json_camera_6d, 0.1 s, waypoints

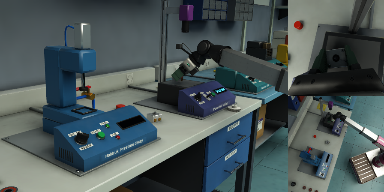R 157 -96 1524, -68 61 40, 35 -21 91, 43. Camera 395, 2 -97 -24
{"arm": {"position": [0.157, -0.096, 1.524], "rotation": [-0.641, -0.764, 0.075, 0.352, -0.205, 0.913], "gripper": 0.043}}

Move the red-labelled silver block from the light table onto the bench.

{"arm": {"position": [0.157, -0.102, 1.486], "rotation": [-0.645, -0.762, 0.060, 0.338, -0.213, 0.917], "gripper": 0.033}}
